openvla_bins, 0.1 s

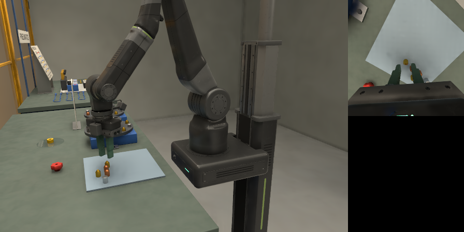R -227 124 890, 2 96 28, 87 12 -48, 26. Base. Camera 417, -2 -96 -27

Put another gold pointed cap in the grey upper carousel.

128 128 128 128 128 128 61 128 128 128
